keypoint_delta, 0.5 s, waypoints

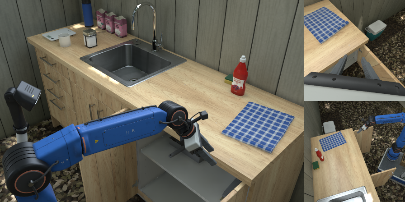R 225 853 893, 59 80 9, 0 11 -99, 57. Camera 1824, -1 55 83, 100 1 0

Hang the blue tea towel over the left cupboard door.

R576455567507513450449515462
